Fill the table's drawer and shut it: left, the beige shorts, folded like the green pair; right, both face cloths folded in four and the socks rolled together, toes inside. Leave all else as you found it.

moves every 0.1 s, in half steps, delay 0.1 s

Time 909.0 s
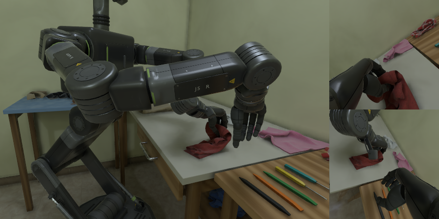C515 R548547366500600500544500590037t515521624i521573625m504573625r488573622l472575609e465513340 L555564424539589523423545455012t515468625i521442625m504441625r488447622l472445609e530498471

L482502492509500484500e476488452
L482500492510500483500e471484447
L480500491510498483500e466488445
L480502491511498481500e458486442
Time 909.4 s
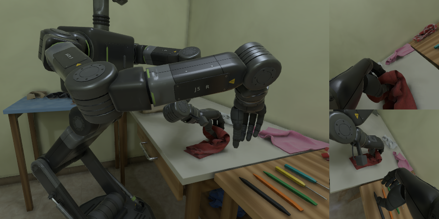C515 R548547366500600500544500590037t515521624i521573625m504573625r488573622l472575609e465513340 L552565422549583528429556458012t515468625i521442625m504441625r488447622l472445609e525497463

L480502491510500483500e458490443
L482502492510500483500e456494447
L483502494509498484500e459500455
L485500495508498486500e464502464
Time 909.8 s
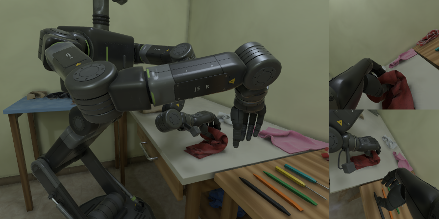C515 R548547366500600500544500590037t515521624i521573625m504573625r488573622l472575609e465513340 L549565420559573535437568463012t515468625i521442625m504441625r488447622l472445609e517495451

L488500497505500489500e471504472
hold
hold
L499498502
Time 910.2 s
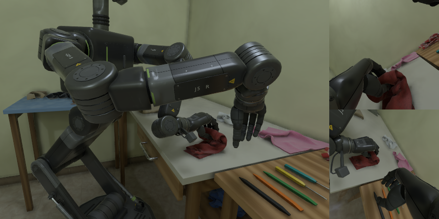C515 R548547366500600500544500590037t515521624i521573625m504573625r488573622l472575609e465513340 L547565419563568537442573465012t515468625i521442625m504441625r488447622l472445609e511495445

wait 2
L497502501
L497506501
L498510504
L498512504502500501500
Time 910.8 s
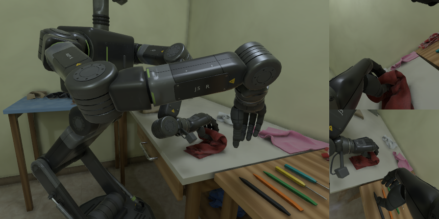C515 R548547366500600500544500590037t515521624i521573625m504573625r488573622l472575609e465513340 L547566419563568537442573465012t515468625i521442625m504441625r488447622l472445609e511496445

L499512502
L497512501
L499510502
L498510504
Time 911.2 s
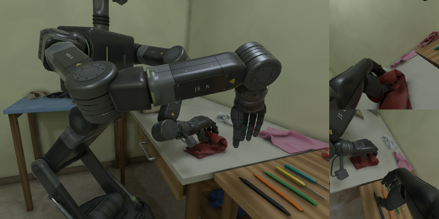C515 R548547366500600500544500590037t515521624i521573625m504573625r488573622l472575609e465513340 L547569419563568538441573465012t515468625i521442625m504441625r488447622l472445609e511499445

hold
hold
hold
hold
hold
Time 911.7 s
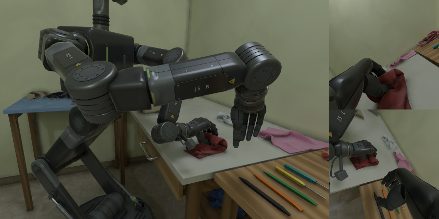C515 R548547366500600500544500590037t515521624i521573625m504573625r488573622l472575609e465513340 L547570419563568538441573465012t515468625i521442625m504441625r488447622l472445609e510500445

hold
L496496500495498506500t500500499i500500501m500499500r500499500l500499501e512502512
L494494499491498516500t500508500i500491501m500491501r499488501l498489502e526500525
L496494500489498519500t500519501i500482501m500484501r499476501l499478502e531498529
L497494501487500518500t500522500i500479500m500481500r500474500l501472499e532498532
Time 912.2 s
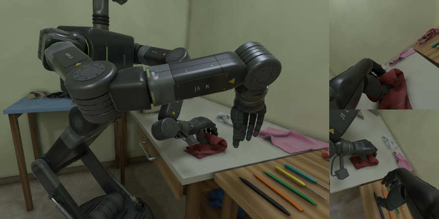C515 R548547366500600500544500590037t515521624i521573625m504573625r488573622l472575609e465513340 L546570418557574536437567462022t515472625i521436626m504435626r487440623l471438611e513500447

L496496500487500518500i500482499m500486499r501483499l502483499e528498530
L496494500487500518500t500509499m500489499r501490499l502489498e527502532
L496496500489500519500t500505499r500494499e526508534
L496496500489500519500t500503500e525512533
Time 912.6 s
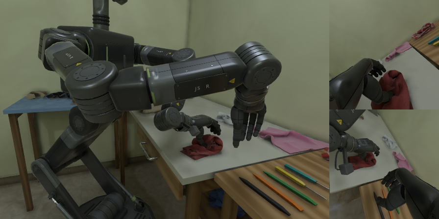C515 R548547366500600500544500590037t515521624i521573625m504573625r488573622l472575609e465513340 L545570417547584529429555456060t515491624i521415626m504416625r488416622l472414610e519499454

L494496499489500519500t500501500e523514532
L494496499490500517500e519516531
L494496499490500517500t500499500e517518530
L494496499488500517500
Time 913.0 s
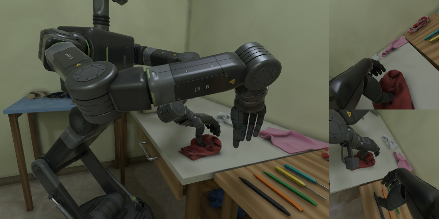C515 R548547366500600500544500590037t515521624i521573625m504573625r488573622l472575609e465513340 L543570416535591522422541453063t515493624i521415626m504414625r487414622l473412609e524502461

L494496499487500518500
L494494499487500518500
L492494499489500519500
L492494499489500519500
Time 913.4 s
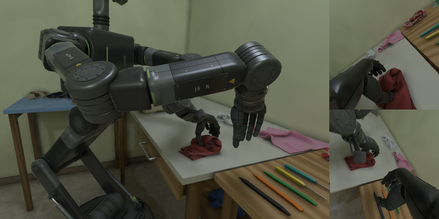C515 R548547366500600500544500590037t515521624i521573625m504573625r488573622l472575609e465513340 L542569415522596514418526450063t515492624i521415626m504414625r487414622l473412609e527503467

L495494498489500519500
L494496499489500519500
L492498499487500518500
L492498499488500517500
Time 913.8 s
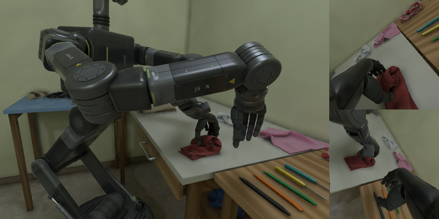C515 R548547366500600500544500590037t515521624i521573625m504573625r488573622l472575609e465513340 L540569414509599506415511448063t515492624i521415626m504414625r487414622l473412609e529503471

L492498499490500517500
L492498499490500517500
L492498499490500517500e507498519
L494498499491500516500
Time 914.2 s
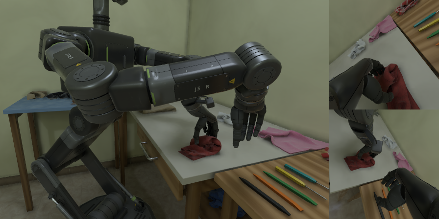C515 R548547366500600500544500590037t515521624i521573625m504573625r488573622l472575609e465513340 L538569413497600498415496448063t515492624i521415626m504414625r487414622l473412609e531503476

L492498499491500516500
L494500499491500516500
L496500500493500510500
hold
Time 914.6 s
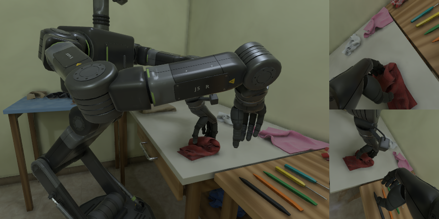C515 R548547366500600500544500590037t515521624i521573625m504573625r488573622l472575609e465513340 L536569412486599492416484448063t515492624i521414626m504414625r487414622l473412609e532504479

hold
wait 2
L501484503498500504500
L501472503496500505500
L502466505496500505500
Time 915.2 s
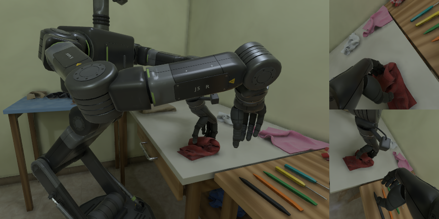C515 R548547366500600500544500590037t515521624i521573625m504573625r488573622l472575609e465513340 L536568412484598491416482448063t515492624i521414626m504414625r487414622l473412609e533504480

L504472506496500505500
L506478507496500505500
L507484508495500506500
L515488511494502508500
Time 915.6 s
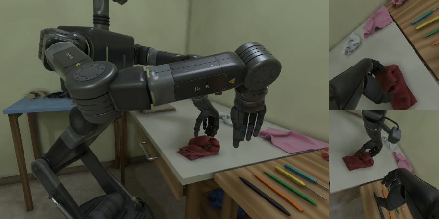C515 R548547366500600500544500590037t515521624i521573625m504573625r488573622l472575609e465513340 L537563413481597488417478449063t515492624i521414626m504414625r487414622l473412609e534502483

L523492517493500510500
L530496520493500510500
L533498524493500510500
L532496521493500510500
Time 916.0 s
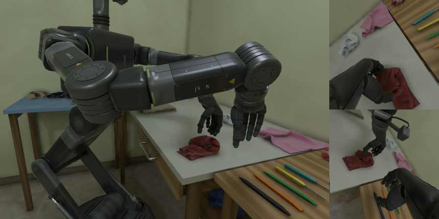C515 R548547366500600500544500590037t515521624i521573625m504573625r488573622l472575609e465513340 L541561415475595484418470450063t515492624i521414626m504414625r487414622l473412609e535502489

L525496518493500510500e505496527
L517500512496500509500
L511504509498500505500
L507508508498500504500
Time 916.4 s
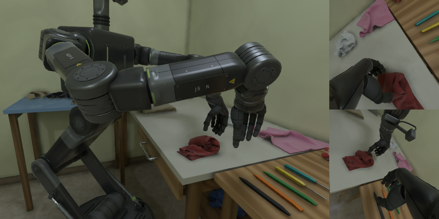C515 R548547366500600500544500590037t515521624i521573625m504573625r488573622l472575609e465513340 L546561418468593480421462452063t515492624i521414626m504414625r487414622l473412609e536501495

L506512507498500504500
L505516504497500503500
L505520504497500503500
L504526506
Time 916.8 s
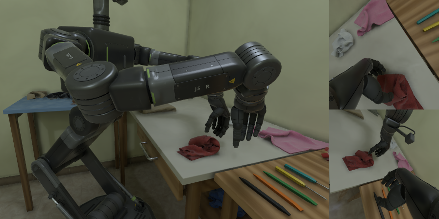C515 R548547366500600500544500590037t515521624i521573625m504573625r488573622l472575609e465513340 L548564419465591479422459453063t515492624i521414626m504414625r487414622l473412609e536503496

L502528505498500504500
L501530503
L501530503498500504500
L499520502
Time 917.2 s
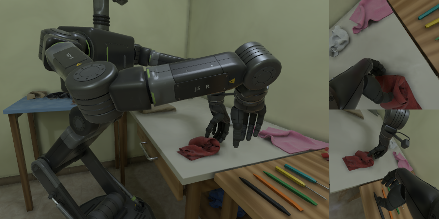C515 R548547366500600500544500590037t515521624i521573625m504573625r488573622l472575609e465513340 L549570420463590478423457453063t515492624i521414626m504414625r487414622l473412609e536507497

hold
hold
hold
hold
hold
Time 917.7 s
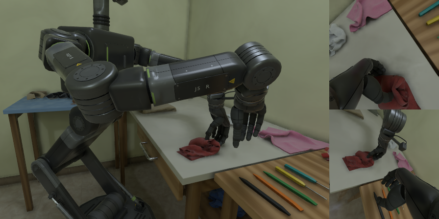C515 R548547366500600500544500590037t515521624i521573625m504573625r488573622l472575609e465513340 L549573420462590477423456453063t515492624i521414626m504414625r487414622l473412609e535508497

L499496502
hold
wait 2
L492500499t500494500i500505500m500506500r500506500l500505500
L487502494499500497500t500488500i500511500m500511500r500511500l500511500
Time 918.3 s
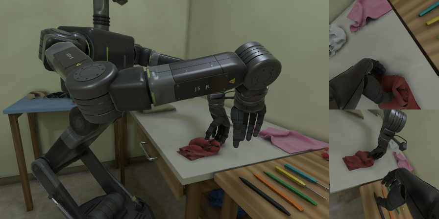C515 R548547366500600500544500590037t515521624i521573625m504573625r488573622l472575609e465513340 L549572420462590477423456453062t515492624i521415626m504415625r487414622l473412609e535508497

L484502493t500488500i500512500m500512500r500512500l500511500
L485502493501500498500t500489500i500512500m500512500r500512500l500510500
L487502494t500490500i500512500m500511500r500512500l500511500
L489502495t500491500i500506500m500505500r500505500l500504500
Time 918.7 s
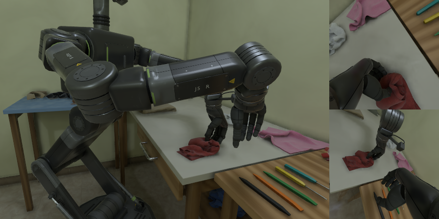C515 R548547366500600500544500590037t515521624i521573625m504573625r488573622l472575609e465513340 L546573418463590477423457453034t515478624i521429626m504430625r487429622l473427610e535509496

L488502497501500498500t500497500i500504500m500504500r500504500l500504500
L488504497t500496500
L490504498t501490497i500508498m500504499r500507500l500508500
L491502496t502479493i499513496m501507497r500507500l500508500
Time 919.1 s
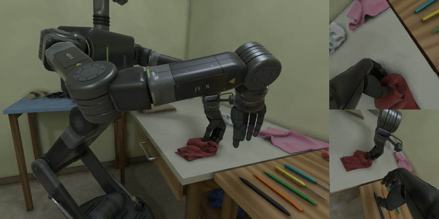C515 R548547366500600500544500590037t515521624i521573625m504573625r488573622l472575609e465513340 L544574417464591478422458453023t515473625i521435626m504435626r487435622l472433610e535509494

L491502496501500498500t502479493i499513496m501507498r500506500
L493502497t501489497i499507498m500503499
L494502499t500496499i500504499r500502500l500501500
L494502499t500499500i500503499m500501500r500502500l500502500
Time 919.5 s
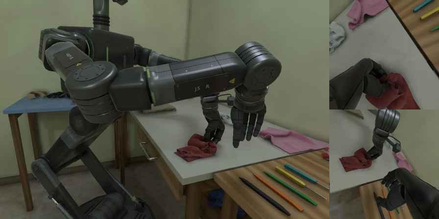C515 R548547366500600500544500590037t515521624i521573625m504573625r488573622l472575609e465513340 L543575416465591478422459453006t516462622i520441624m504439624r487441622l472440610e534510493

Lt500501501i500503500r500503500
L496500500501500498500t500502501i500502500m500501501
Lt500502501i500501500l500501500
Lt500502501i500501500r500502499l500502500
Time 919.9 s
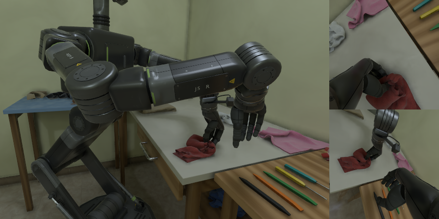C515 R548547366500600500544500590037t515521624i521573625m504573625r488573622l472575609e465513340 L542575416465591479422459453009t516465623i521441625m504440625r487444622l472442610e534510492

hold
hold
Lm500501500
Lr500501500l500501500
Lt499500500
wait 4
L497500503
hold
hold
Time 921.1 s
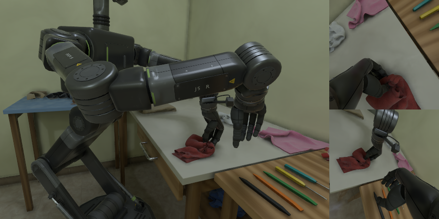C515 R548547366500600500544500590037t515521624i521573625m504573625r488573622l472575609e465513340 L542575416465591479422459453012t515468624i521442625m504441625r487446622l472445610e534510492

L499500502
hold
L497496501502500496500
L496490500505500489500e500484485
L495486498510500483500
L495484498511500481500
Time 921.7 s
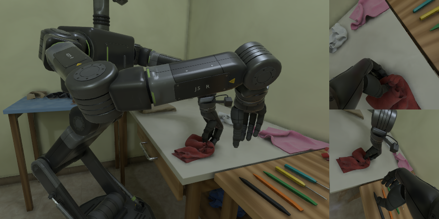C515 R548547366500600500544500590037t515521624i521573625m504573625r488573622l472575609e465513340 L542575416470593481420464451012t515468624i521442625m504441625r487446622l472445610e534509491

L493484497512500479500
L492484499513500477500
L490484498513500477500
L490486498514500478500
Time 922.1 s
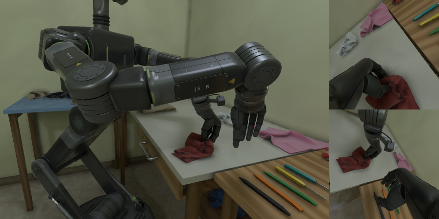C515 R548547366500600500544500590037t515521624i521573625m504573625r488573622l472575609e465513340 L541572415485598490416482449012t515468624i521442625m504441625r487446622l472445610e534506485

L491486496515500476500
L491486496516500474500
L489486495514500474500
L486486496514500474500
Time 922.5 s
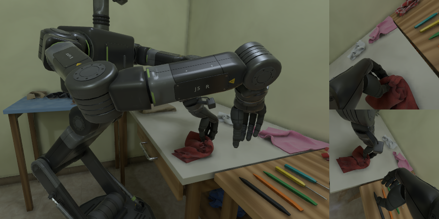C515 R548547366500600500544500590037t515521624i521573625m504573625r488573622l472575609e465513340 L540569414502600501414502448012t515468624i521442625m504441625r487446622l472445610e531504477

L485488495516500474500
L485488493516500474500
L484492493516500474500e473494448
L484494493516500474500e469478442
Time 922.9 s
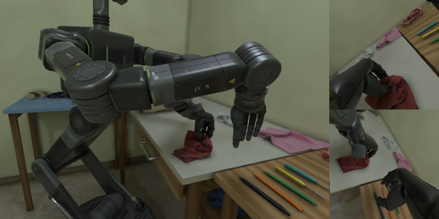C515 R548547366500600500544500590037t515521624i521573625m504573625r488573622l472575609e465513340 L538567413520597512417523450012t515468624i521442625m504441625r487446622l472445610e527503468

L483494494515500472500e463468437
L483496494514500474500e458466437
L484498493515500476500e452472436
L484500493515500476500e447480438
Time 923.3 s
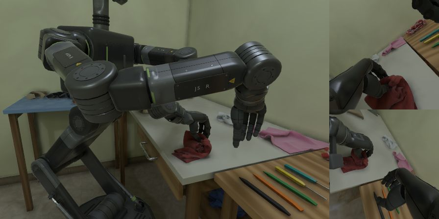C515 R548547366500600500544500590037t515521624i521573625m504573625r488573622l472575609e465513340 L535567412538590522423544454012t515468624i521442625m504441625r487446622l472445610e520498456

L487498494513500477500e451488449
L490496498509500484500e465494466
Le483498484
hold
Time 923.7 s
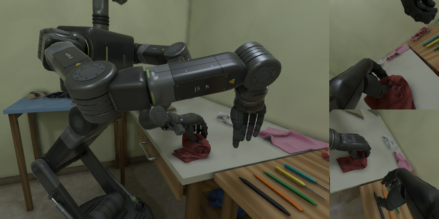C515 R548547366500600500544500590037t515521624i521573625m504573625r488573622l472575609e465513341 L534566411549582530430558458012t515468624i521442625m504441625r487446622l472445610e511495445

hold
hold
hold
L519498515499500497500
L542498528502500496500e526504525
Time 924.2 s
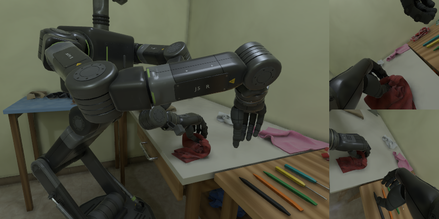C515 R548547366500600500544500590037t515521624i521573625m504573625r488573622l472575609e465513341 L534566411549582530430558458012t515468624i521442625m504441625r487446622l472445610e511494445

L552496535502500495500e533510533
L549498533502500495500e527508528
L544498529502500495500e521504523
L540496527503500493500e519508522
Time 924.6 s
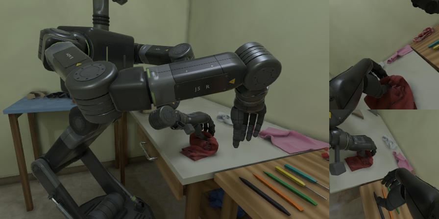C515 R548547366500600500544500590037t515521624i521573625m504573625r488573622l472575609e465513341 L543566416552580531432560459012t515468624i521442625m504441625r487446622l472445610e516495450

L537498525503500493500e517510521
L533500524503500493500e514510517
L532498521502500495500e511508514
L527498519502500495500e509508513
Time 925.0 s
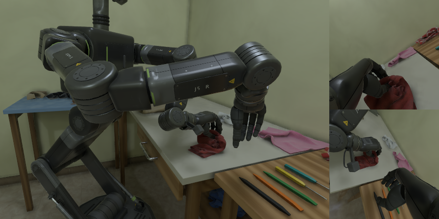C515 R548547366500600500544500590037t515521624i521573625m504573625r488573622l472575609e465513340 L551566421555576533435565460012t515468624i521442625m504441625r487446622l472445610e520497455

L523496517502500495500
L518498515503500493500
L515498511503500493500
L511500509502500495500
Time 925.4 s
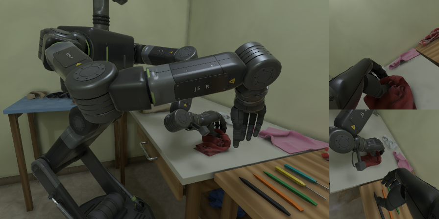C515 R548547366500600500544500590037t515521624i521573625m504573625r488573622l472575609e465513340 L557566425558573535437568462012t515468624i521442625m504441625r487446622l472445610e522497457

L507500508502500495500
L504498506502500495500
L499498502502500495500e490502484
L496500500502500495500e487500481
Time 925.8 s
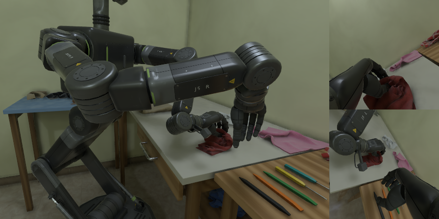C515 R548547366500600500544500590037t515521624i521573625m504573625r488573622l472575609e465513340 L559566426561570536440571463012t515468624i521442625m504441625r487446622l472445610e521499457

L492502499502500495500e485504480
L492504499504500495500e484506482
L489504495504500495500e481508478
L485506493502500495500e479508477
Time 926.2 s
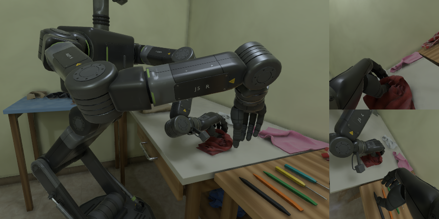C515 R548547366500600500544500590037t515521624i521573625m504573625r488573622l472575609e465513340 L558566425564567538443574465012t515468624i521442625m504441625r487446622l472445610e519499453

L480508491502500495500e475508473
L477506492502500495500e473508472
L485504495
Lr500501500
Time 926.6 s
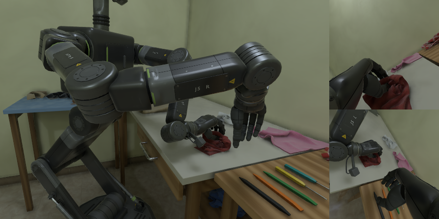C515 R548547366500600500544500590037t515521624i521573625m504573625r488573622l472575609e465513340 L555568423566563540446577467011t515467624i521442625m504441625r487446622l472445610e514500448

hold
hold
L497496501497500507500t500501500e509496509
L497494501491500516500t500506501i500494501m500494501r500492501l499493501e523490522
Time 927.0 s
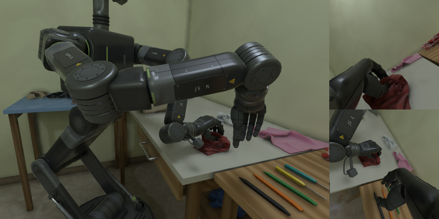C515 R548547366500600500544500590037t515521624i521573625m504573625r488573622l472575609e465513340 L554569423567563540446578467011t515467624i521442625m504441625r487446622l472445610e513500448

L497492501489498519500t500517501i500482501m500486501r500481501l498484502e530490531
L497494501488500521500t500522500i500479500m500476500r500472500l500473500e531496534
L496496500489500519500t500520499i500480499r501480499l500480499e528500535
L496496500489500519500t500516499m500488499r501489499l501487498e526502534
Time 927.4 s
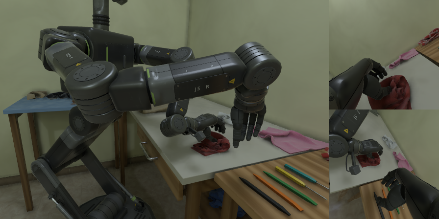C515 R548547366500600500544500590037t515521624i521573625m504573625r488573622l472575609e465513340 L553568422558574535437568462039t515480625i521426626m504426626r487428623l470428612e519499453

L494496499489500519500t500512499r500494499l502493499e525506536
L494496499488500521500t500510499r500496500e525508538
L492498499486500520500e522512539
L492498499486500520500t500504500e519510535
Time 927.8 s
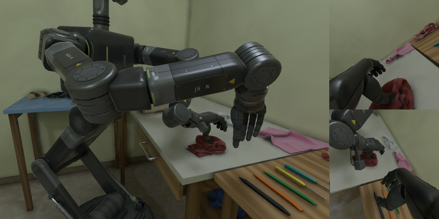C515 R548547366500600500544500590037t515521624i521573625m504573625r488573622l472575609e465513340 L552568421547584529428555457065t515495624i521415625m504414625r487415621l472412610e524499461

L490498498486500520500e515498524
L490496498488500521500t500500501e513488519
L490494498488500521500t500499500
L490494498488500521500t500498500
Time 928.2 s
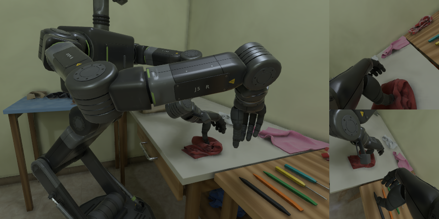C515 R548547366500600500544500590037t515521624i521573625m504573625r488573622l472575609e465513340 L550568420533592521421539452068t515497624i521414625m504414625r488414622l473412610e528499467

L490494498486500522500t500497500
L489494495486500522500t500497500
L489494495486500522500
L489494495487500523500t500498500
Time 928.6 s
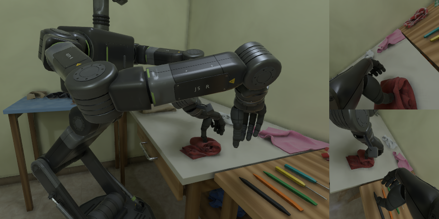C515 R548547366500600500544500590037t515521624i521573625m504573625r488573622l472575609e465513340 L547567419519598512417522449065t515494624i521414625m504414625r488414622l473412610e530498472

L488496497489500519500
L488496497491500516500
L488496497491500516500
L488496497491500516500
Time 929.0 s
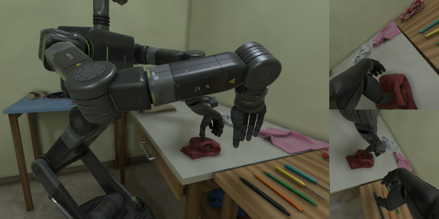C515 R548547366500600500544500590037t515521624i521573625m504573625r488573622l472575609e465513340 L544567417505600503415506448063t515492624i521414625m504414625r488414622l473412610e532498477

L488496497491500516500
L487496494491500516500
L489498495492500514500
L488498497492500514500e504500515
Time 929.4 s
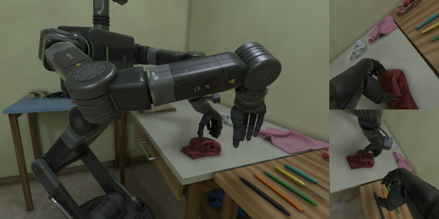C515 R548547366500600500544500590037t515521624i521573625m504573625r488573622l472575609e465513340 L542566415494600497415493448063t515492624i521414625m504414625r488414622l473412610e533499480

L488498497489500515500e504500515
L490496498490500513500
L494498499494500508500
L497498501498500504500
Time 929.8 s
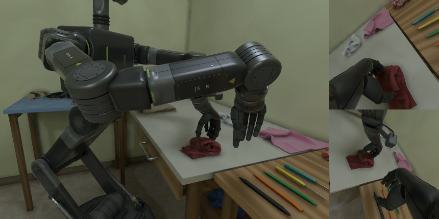C515 R548547366500600500544500590037t515521624i521573625m504573625r488573622l472575609e465513340 L539566414484598490416481449063t515492624i521414625m504414625r488414622l473412610e534499483

hold
hold
L497486501501500498500t500495500i500505500m500505500r500505500l500503500
L497474503502502496500
